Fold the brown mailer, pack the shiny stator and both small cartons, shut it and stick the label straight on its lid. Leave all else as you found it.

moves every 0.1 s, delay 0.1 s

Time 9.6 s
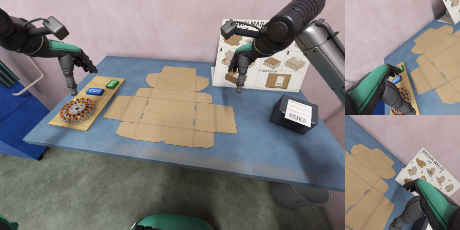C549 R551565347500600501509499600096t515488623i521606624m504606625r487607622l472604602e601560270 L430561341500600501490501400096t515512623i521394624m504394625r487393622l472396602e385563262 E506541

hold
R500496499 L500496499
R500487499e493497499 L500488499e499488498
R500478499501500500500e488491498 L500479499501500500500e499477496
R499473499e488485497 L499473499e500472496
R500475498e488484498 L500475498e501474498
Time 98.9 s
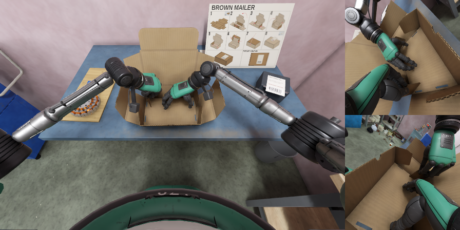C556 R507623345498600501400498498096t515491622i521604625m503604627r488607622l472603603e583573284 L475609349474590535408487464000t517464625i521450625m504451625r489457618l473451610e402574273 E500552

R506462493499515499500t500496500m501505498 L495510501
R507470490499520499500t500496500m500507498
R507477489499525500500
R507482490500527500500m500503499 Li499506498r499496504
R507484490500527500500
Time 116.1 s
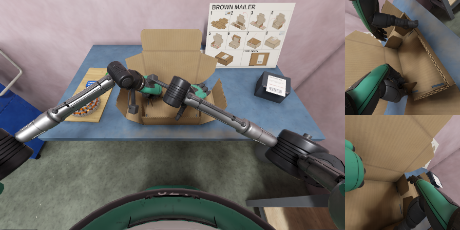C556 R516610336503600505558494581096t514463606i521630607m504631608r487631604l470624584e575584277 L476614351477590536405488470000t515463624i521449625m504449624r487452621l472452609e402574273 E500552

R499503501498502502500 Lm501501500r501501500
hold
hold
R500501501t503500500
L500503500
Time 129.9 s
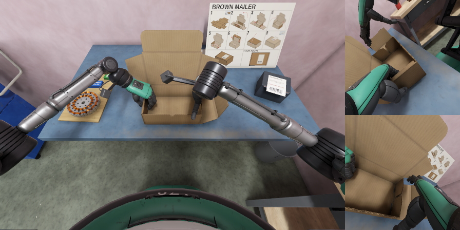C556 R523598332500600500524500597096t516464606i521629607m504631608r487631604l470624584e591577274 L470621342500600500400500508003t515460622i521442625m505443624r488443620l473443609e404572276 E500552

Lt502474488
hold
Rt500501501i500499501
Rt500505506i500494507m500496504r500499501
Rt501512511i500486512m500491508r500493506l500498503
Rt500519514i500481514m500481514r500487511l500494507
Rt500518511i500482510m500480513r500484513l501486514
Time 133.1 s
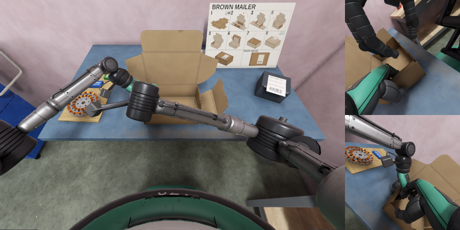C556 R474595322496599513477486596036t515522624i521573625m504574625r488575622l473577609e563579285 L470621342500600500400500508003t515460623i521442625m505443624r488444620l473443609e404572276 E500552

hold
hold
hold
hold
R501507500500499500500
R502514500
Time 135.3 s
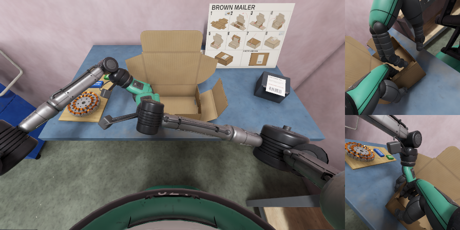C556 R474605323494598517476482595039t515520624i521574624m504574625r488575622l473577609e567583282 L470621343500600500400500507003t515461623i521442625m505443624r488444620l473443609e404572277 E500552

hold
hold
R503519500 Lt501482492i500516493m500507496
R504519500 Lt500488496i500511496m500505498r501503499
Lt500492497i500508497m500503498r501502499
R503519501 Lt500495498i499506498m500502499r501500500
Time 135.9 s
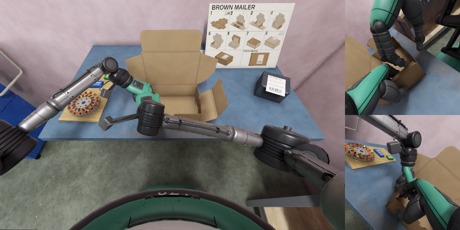C556 R475605323493598518476481595039t515520624i521575625m504574625r488575622l473577609e567583281 L470621343500600500400500507004t515461623i522442625m505443624r488444620l473443609e404572277 E500552

Lt500496499i499504499m500501500r500498501
Lt501497500i499503499
Lt501498500m499500500r499497501
Li500505499m500501500r499498501l500501500
hold
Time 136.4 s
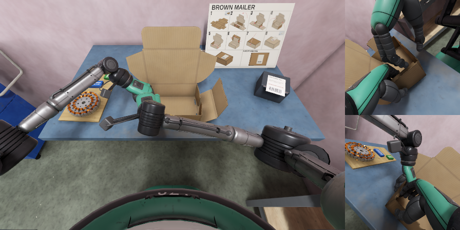C556 R475605323493598518476481595039t515520624i521575625m504574625r488575622l473577609e567583281 L470621343500600500400500508006t515463624i521441625m504442624r488442621l473443609e404572277 E500552

Lm500501500
Li500503499l500501500
hold
Ri500500501
Lt501498500i499504499
hold
Ri500499501 L499502503
hold
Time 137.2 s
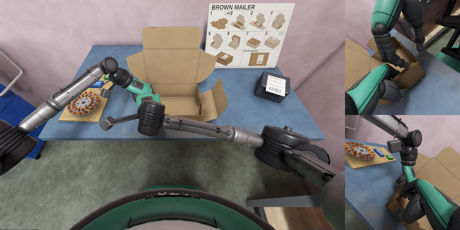C556 R475605323493598518476481595039t515520624i521575625m504574625r488575622l473577609e567583281 L470621343500600500400500508007t515464624i521442626m504442625r487440622l472445609e404572277 E500552

Lt500498499
hold
hold
R502501501e497496505 Lt500489497i500508497m500503499r500502500
R502486501e494492509 Lt502477490i499515493m500506497r500503499
R500484503i499497500 Lt504466482i499521490m501509495r501505498
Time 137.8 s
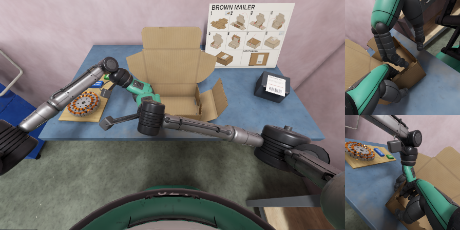C556 R475605323494598517476482595040t515520624i521575626m504574625r488575622l473577609e567583282 L470621343500600500400500508007t515464624i521442626m504442625r487441622l472445609e404572277 E500552

Lr501505498
Ri500500499 Li500521490m501510496r500503499l501502499
hold
hold
L500501500
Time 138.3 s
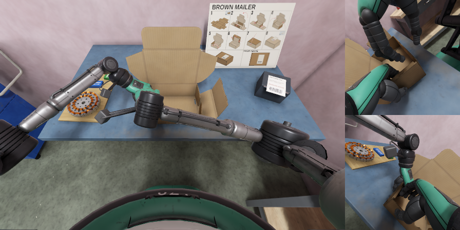C556 R476601323496599514476486596039t515520624i521573625m504574625r488575622l473577609e566581283 L470621343500600500400500508003t516461623i522443625m504443624r487444621l473445609e405572277 E500552

L500501499l499500500
L500501498
hold
hold
hold
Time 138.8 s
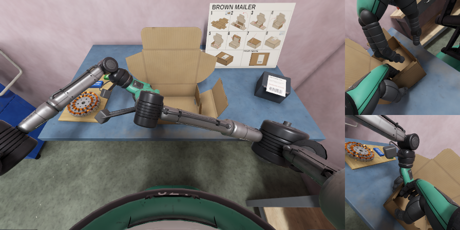C556 R476601323496599514476486596039t515520624i521574625m504574625r488575622l473577609e566581283 L470621343500600500400500507003t517461623i523443625m505444624r487444621l472445609e404572276 E500552

R500496500 Lt501483493i498511496m500505498r500501500
R502492500t500496500i500504500m500503500r500503500l500503500 Lt500501500i500501500m500501500r500501500
R513491503499500500500m500504500 L500501499i500499500m500499500r500499500l500499500
R525493507r500503500 Lt500501500i501498500m500498500r500498500l500498500
R531494509498501499500 Lt500501500i500498500m500497500r500497500l500497500
R532494508498501499500 Lt500502500i500498500m500497500r500497500l500497500
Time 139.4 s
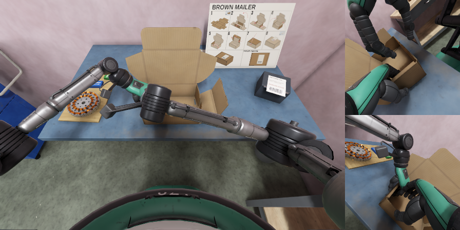C556 R481598324496599513476487596046t515517624i521577625m504577625r488578622l473580609e570580283 L470621342500600500400500507007t516464624i523441625m505442625r487443621l472445609e405572276 E500552

R531493508498501499500 Li500498500
R531493508498501499500e526491496 Lm500500499
R531493508498501500500 Lt500501500m500501500r500499500l500497500
R531494508498502500500t500497500i500503500m500503500r500503500l500503500 Lt499502500i499501500m500500501r500498501l500494500
R531498507497506499500t500492500i500508500m500508500r500508500l500508500 Li498501500m500499501
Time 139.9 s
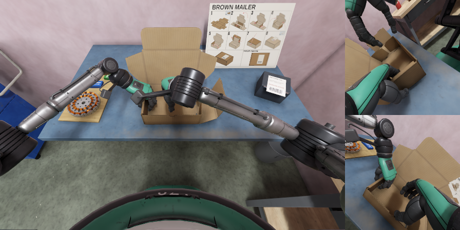C556 R497594328498600510477490597047t515516624i521578625m504578625r488578622l473580609e584577280 L470621342500600500400500508011t516466624i523438625m505440624r487441621l473442609e404572276 E500552

R530500507497510499500 Lt499502501i498500500
R530505507497516500500 L500499500r500499500
R530509506496521500500 Lm500499500
R530510505496524499500
R528510505496523499500e501501498
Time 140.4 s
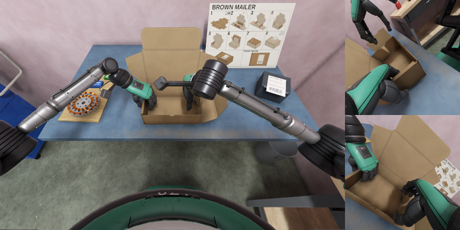C556 R515595332499600504501496600062t515508624i521585625m504586625r488586622l472588609e592576275 L470621342500600500400500508014t515468625i521438625m504439625r487438621l473436609e404572276 E500552

R517507503498515499500
hold
R500500500
hold
hold
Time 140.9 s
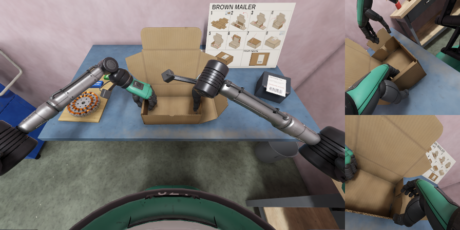C556 R523598333500600500523500597062t515508624i521585625m504586625r488586622l472588609e592576275 L470621342500600500400500508015t515468625i521438625m504438625r487438621l473436609e405572276 E500552

hold
hold
L500499499
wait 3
Rt500498501i500503500
Rt500488500i500514497m500508499r500503500l500501500
Rt498473496i500525493m500521496r500514498l499508497
Rt498465488i500534487m500531491r500529492l498520490
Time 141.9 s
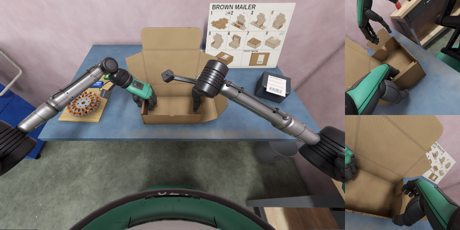C556 R523598333500600500523500597075t515502624i521593624m504590625r487588622l472589609e592576275 L470621342500600500400500508015t515468625i521438625m504438625r487438621l473436609e404572276 E500552

Rt501469484i500531485m500536485r500538485l498529482
Rt501480486i500520488l498527480
Rt501491491m500514491
Rr500507495
Rl500504495
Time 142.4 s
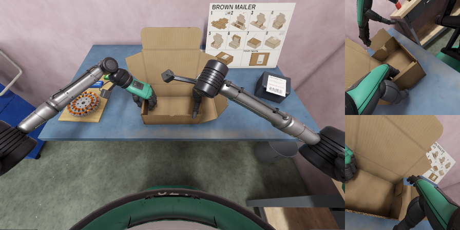C556 R523598333500600500523500597096t515464607i521629607m504629609r487628607l470622587e592576275 L470621342500600500400500508015t515468625i521438625m504438625r487438621l473436609e404572276 E500552

R500506501502500500500
R499518504505500499500
R499526504507500498500
R499527501508501498500
R498521500506503499500
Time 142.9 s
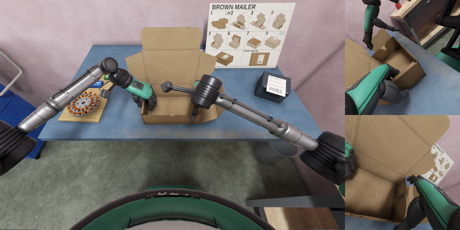C556 R523606335502600508523492597096t515464606i521630607m504630608r487631604l469625584e592578272 L470621342500600500400500508015t515468625i521438625m504438625r487438621l473436609e404572276 E500552

R497512500502504500500
R497506501499504501500
R498505501497503501500
R498505500496502501500
R498505500496502501500
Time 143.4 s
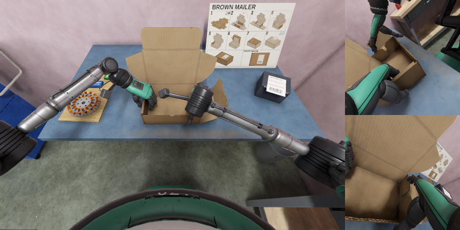C556 R521612335502600508529491595096t515464606i521630607m504630608r487631604l469625584e590581271 L470621342500600500400500508015t515468625i521438625m504438625r487438621l473436609e404572276 E500552

R497503501496505501500
R494499502497510501500
R492498503498512501500
R492498504498511501500e482502510
R493498504498510501500
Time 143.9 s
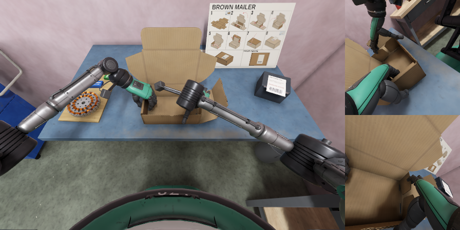C556 R519613336501600502543498590096t514464606i522630607m504631608r487631604l469625584e583583273 L470621342500600500400500508015t515468625i521438625m504438625r487438621l473436609e404572276 E500552

R494498504499510500500t501500500
R496499503500508500500
R497500501500505500500i498501499
R498501500500504500500t502500500
R499501500500503500500m501499501
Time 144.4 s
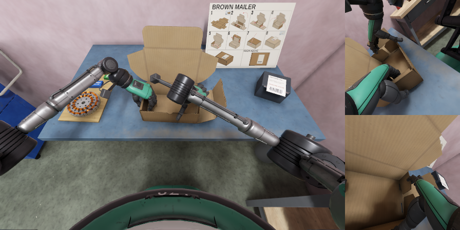C556 R516612337500600500555500583096t514464606i522630607m503631608r487631604l469625584e576584276 L470621342500600500400500508015t515469625i521438625m504438625r487438621l473436609e404572276 E500552

R499501499500502500500
Lt500499499
hold
Rt502500501i497500500
hold
Rm502498501
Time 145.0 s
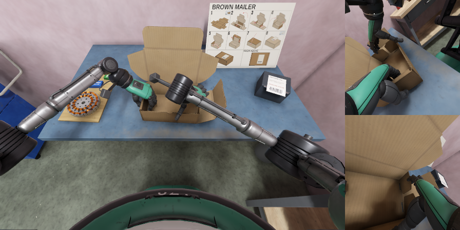C556 R516613337500600500557500582096t515463606i522630607m503631608r487631604l469625584e575584277 L470621342500600500400500508015t515468624i521438625m504438625r487438621l473436609e404572276 E500552

Rt502500500
Lt500501500i500505500m500505500r500505500l500504500
Rm502497501
Li500505500m500505500r500505500l500504500
Ri497501499 Li500505500m500505500r500505500l500504500
Ri497501499 Li500505500m500505500r500505500l500504500
Li500506500m500505500r500505500l500504500
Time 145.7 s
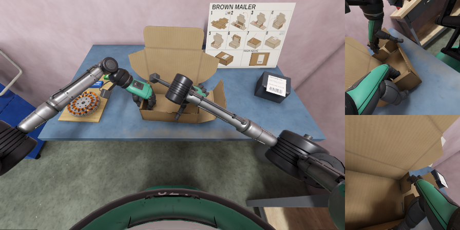C556 R516613337500600500557500582096t516463606i522629607m504630608r487631604l469625584e575584277 L470621342500600500400500508010t515469624i521444626m504444625r487444622l473440609e404572276 E500552

Lt501493498i500504498m500501498r500505500l500506500
Lt502478493i499510495m500504497r501504499
Rt500501499i496501499 Lt504466485i498516491m500507495r501506497
Lt504464483i498518490m500509495r502507497
Rt499501500 Li496519490m500510495r501507497l501502500
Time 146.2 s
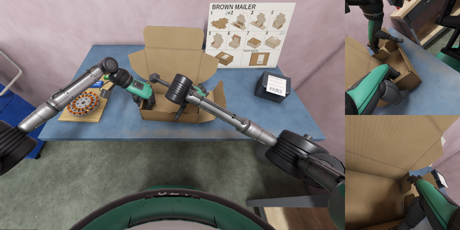C556 R516613337500600500557500582096t516463606i521629607m504630608r487631604l469625584e575584277 L470621342500600500400500508004t515467624i523448625m504447624r487447622l472447609e404572276 E500552

Lt504464483
Ri496502499 Ll501502499
Lr502507497l501503499
Ri496502498
Rt500501501
Rm502498502
R502498499500498500500
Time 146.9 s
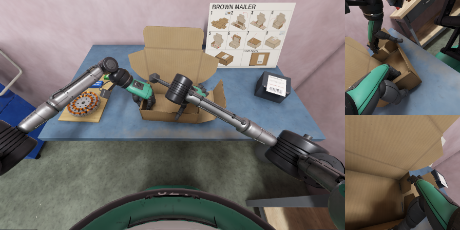C556 R516613337500600500557500582096t515463606i521630607m504630608r487631604l470625584e575584277 L470621342500600500400500508003t515466624i523448625m502448624r488448622l472448609e404572276 E500552

R506494497500492500500
R508490495500488500500m503498501
R509489494500487500500
R508486495500487500500t500499500
R508481496500488500500
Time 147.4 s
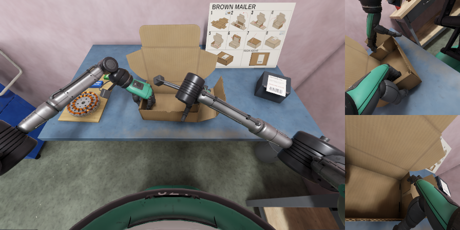C556 R519609335500600500541500591096t516464606i521630607m504630609r487631604l470624584e582583275 L470621342500600500400500508003t515466624i523448625m502448624r488448622l472449609e404572276 E500552

R508478497501489500500
R508476498501489500500e517487501
R507481498500492500500m501499500
R504489499
Ri496503497m500499499 Lt505463481m502509496r500507496
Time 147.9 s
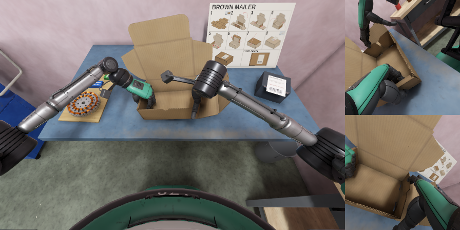C556 R522599333500600499522501598096t515463606i522629608m505630609r487631604l470624584e591577274 L471621342501600500400501508004t515467624i523449625m502448624r488448622l473450609e404572276 E500552

R500498501501501500500
Ri495504497m500500499
Ri501500500m499501500 Lt504464482i496520490m502508497r501504498
Ri503498502m499502500
Rt500503503i503494506m499500502
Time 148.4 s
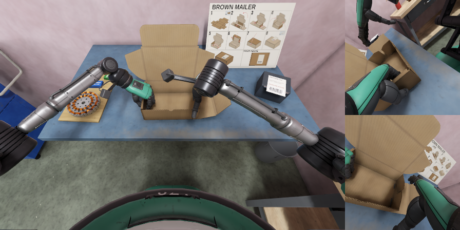C556 R523598333500600500523500597096t515463606i519632605m504630608r487631604l470624584e591577274 L470621342500600500400500508003t516466623i522447625m504448625r487450621l473450609e404572276 E500552

Rt500510509i502492509m500493507r500496504l500499501 Li497522489m500507496
Rt502516513i501481515m500486512r500488510l501494507
Rt500520513i500481513m500484512r500484513l501490511
Rt501516509i500487508m500483511r500482512l502484514
Rt499510504i500491504m500488506
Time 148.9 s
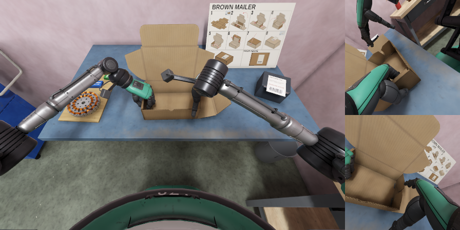C556 R523598333500600500523500597096t516481620i521612621m504616620r487618615l471617593e591577274 L470621342500600500400500508003t516465623i521447625m505448625r488449621l473450609e404572276 E500552

Rr500491504
Rr500496502l500496503
R497499499501498500500t499508502i500496502m500496501r500494501l500496503
R486494497502488500500t499513501i500491501m500491500r500490501l500492504
R475490496503479500500t500516501i500488501m500487500r500487500l500491505
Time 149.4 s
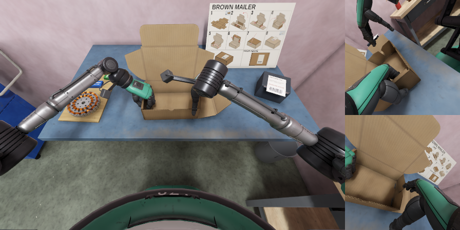C556 R521598333500600501519499598096t515492624i521605625m504605625r488605621l472603603e591577274 L470621342500600500400500508003t516465623i521447625m505448625r488449621l473450609e404572276 E500552

R471488495503476500500t500512500i500488500m500488500r500488500l500490504
R470489494504478501500t500511500i500489500m500488500r500488500l500489503
R469493493504482501500t500512500i500488500m500488500r500488500
R469496493503488501500t500505500i500488500m500488500r500488500l500492501
R468498493502493501500t500504500i500495500m500495500r500495500l500494500
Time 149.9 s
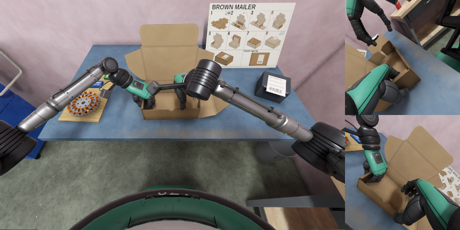C556 R505593330499600507481492598058t515512624i521585625m504585625r488585622l472586609e588576277 L470621342500600500400500508003t516465623i521447625m505448625r488449621l473450609e404572276 E500552

R468500492502497501500t500503500i500495500m500495500r500495500l500495500e478503510
R468502492502499501500t500503500m500497500e477503510
R469502492502499501500t500503500i500497500m500498500r500498500
R469502492502499501500t501514498i500491499m500495499
R468502492502499500500t500503500i500498500m500499500
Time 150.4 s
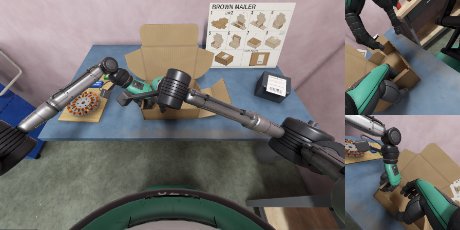C556 R488594326497599511476489596047t515516624i521578625m504579625r488578622l472581609e576578282 L470621342500600500400500508003t516465623i521447625m505448625r488449621l473450609e404572276 E500552

R468502492502499500500t500498500i500501500 Lt502465482i498521489
R471502492502499501500t499496501i500501501m500498501r500497500l500497500
R483501495t500503500i500497500m500499500r500496500l500496500
Rt501511498i500493499m500498499
Rt500503500i500498500m500499500
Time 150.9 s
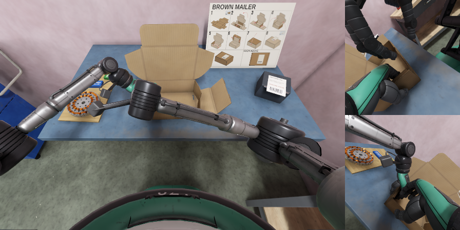C556 R474595323497599513475486596039t515521624i521573626m504575625r488576622l472577609e563580285 L470621342500600500400500508003t516465623i522447625m505448625r488449621l473450609e405572276 E500552

R501502500t500497500i500502500m500499500
R500508500
R500513500
R500509500
R501503500
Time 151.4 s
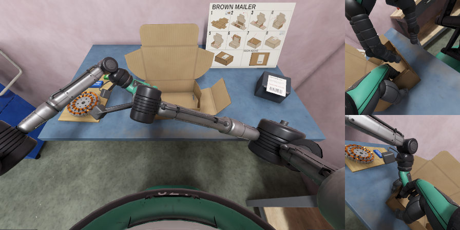C556 R475598323496599513475486596039t515520624i521574625m504575625r488575622l472577609e564581284 L470621342500600500400500507003t516465623i522447625m505448625r488449621l473450609e404572276 E500552

hold
R500500499
hold
hold
R499504506500499500500
R498512516500498500500e503496503
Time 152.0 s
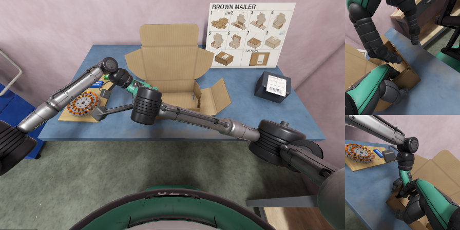C556 R475599323496599513475486596040t515520624i521574625m504575625r488575622l472577609e564581283 L470621342500600500400500508003t516465623i522447625m505448625r488449621l473450609e404572276 E500552

R499514517500498500500
R500511509
R501513504m499508502 L501499499
R501516503m499510503r500503500
R501516503m499512503
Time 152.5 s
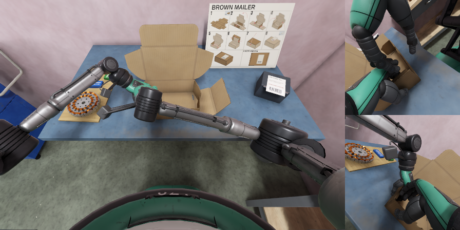C556 R473602328495599516473483595036t515520624i521574625m504567623r487572621l472577609e565580284 L470621343500600498400500507003t516465623i522447625m505448625r488449621l473450609e405572277 E500552

Rm499513503
Rm499513503r501505501
Rm499514503r501506502
Rm499514503
R502514505m499514503r502506501
R502517505m499514502r502506501
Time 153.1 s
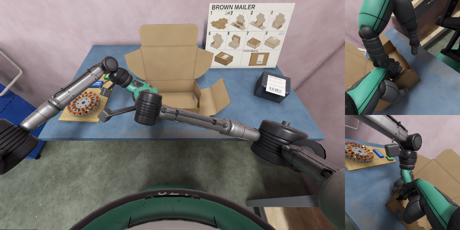C556 R473603328495598518473482595038t515520624i521574625m504571625r487573622l472577609e565581284 L470621343500600497400501507003t516465623i522446625m505447625r488449621l473450609e405572278 E500552

R502520505m498514502
R503520506m498514502r502507501
R504518507 Lt504466482i497521490m500510495r501503499
Rr501508501
Rm498511501
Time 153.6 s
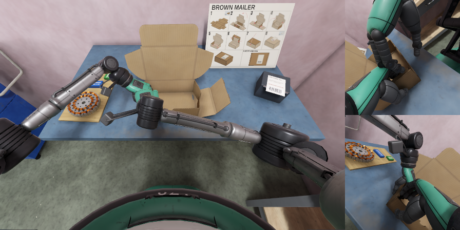C556 R474605328494598519473480594040t515520624i521574625m504575626r488572622l472577609e566582283 L470621343500600496400500506003t516465623i522446625m505447625r488449621l474450609e406572278 E500552

Rr500508500
R503517507r500508500
Rm498510500r500509500
Ri500499501m498509500
Lt502473488i498517492m500507496r500503499l499500500
R504518508r500509500 Lt501480493i498513495m500505498r500502499
Rm498509501 Lt500485495i497510496m500504498r500501500
R505518507r500510500 Lt500488497i496508497m500503499
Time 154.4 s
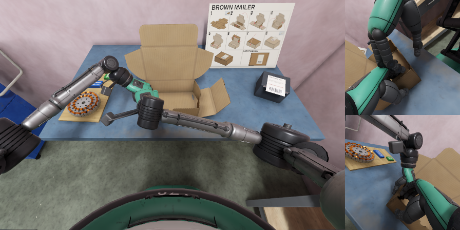C556 R473605328493598519473480594040t515520624i521574625m504575625r488573621l472577609e566582282 L470621343500600496400500506004t517465623i523446626m504447625r488449621l473450609e406572278 E500552

Rm498509501 Lt500491497i498507497m500502499
Rm498508501 Lt500493498i499506498
Rr500510501 Lt500494498
Lt499495499i500505499m500502500r500501500
Rr500511501 Ll500499500
Rm499507501 Lt499496499m500501500
Li499504498
Ri500499501
Rr499510501 Lt499496499
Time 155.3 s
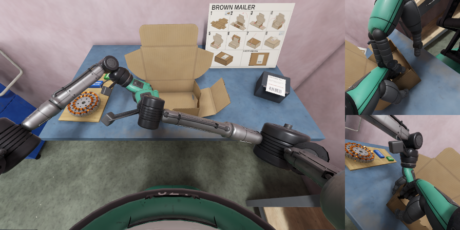C556 R474605328493598519473480594040t515520624i521574625m504575625r488574622l472577609e567582282 L470621343500600496400500506006t516467624i521446626m504446625r488448622l473449609e406572279 E500552

Lt500498500i500502500m500501500
Rm498506501 Lt500501500i501500500m500500501r500499500
Rr499511500 Li501499500m500499500l500499500
Lt500502500i500498500m500498500r500498500l500498500
Ri501499501m499506501 Lt500502500i500498500m500497499r500497500l500497500
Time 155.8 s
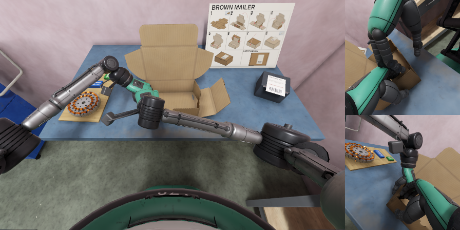C556 R474605328493598519473480594040t515520624i521574626m504575625r488574622l472577609e567582282 L470621343500600496400500505007t516468624i522445626m504446626r488447622l473449609e406572278 E500552

Lt500504500i500497500m500496500r500496500l500496500
Lt500508500i500487499m500488500r500487500l499488500
Rm499506501 Lt499510500i500484498m500487500r500489499l499483501
Lt499506500i499483498l500486501
Lt499501500i499489499r500493500l500491500
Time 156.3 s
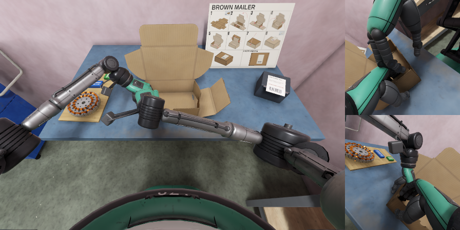C556 R474605328493598519473480594039t515520624i521573626m504574625r488574622l472577609e567582282 L470621343500600496400500505026t516475624i522434625m504435626r487436622l472436609e406572278 E500552

Ri500501500
Rr499512501 Li499498500
Li500501500
Li500503501
Li500504501
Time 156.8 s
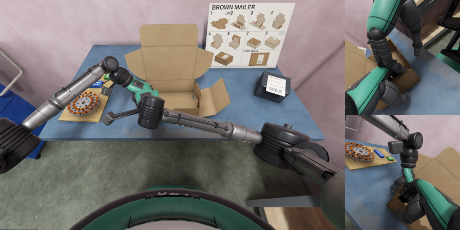C556 R474606328493598519473480594039t515520624i521574625m504574625r488574622l472577609e567582282 L470621343500600496400500505035t515477624i520424624m504430625r487429622l472428609e406572278 E500552

Li500504501
Rm499505501r499510501 Li500504500
R507504506494500497500m500501500r500499500l500496500 Li501503500
R512483504494499497500t500511498i500495499m500497499r500495500l500494500 Li501503500
R522470508495498498500t501521496i499488498m500494499
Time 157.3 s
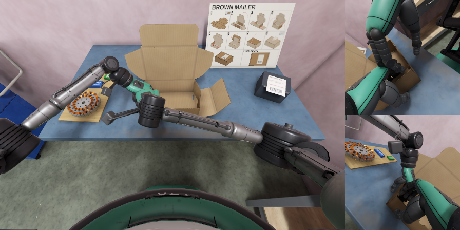C556 R475604327495598517472483594039t515520624i521575626m505573625r488573622l472575609e567582282 L470621343500600496400500506032t515477624i521429625m504430625r487429622l472428609e406572278 E500552

R534470512497497499500t503532490i499482496m499493498r500495500l500496500e528484505
R543482516498496500500t500495502i500501501m500499501
R549493521499496500500t499490504i500501502m500497501r500496500l500497500 Li500499500
R551501522499496500500t499491504i500502501m500501501
R551502523500496500500t501516495i500490497m500496498l500498500
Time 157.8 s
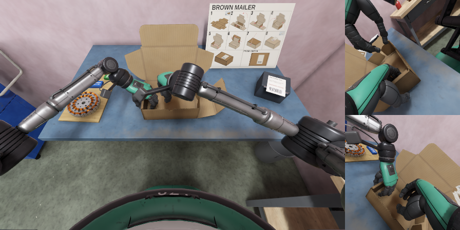C556 R496595335495599513466486593021t516531624i521566625m504567625r487567622l472569609e583576282 L470621342500600500400500507031t515477624i521430625m504430625r487429622l472428609e404572276 E500552

R537501517500497500500t500501500i500498500m500499500
R517500507t500507498i500496499m500497499
R503500501t499488504i500505502m500500502
Rt499491502i500504501m500500501
hold
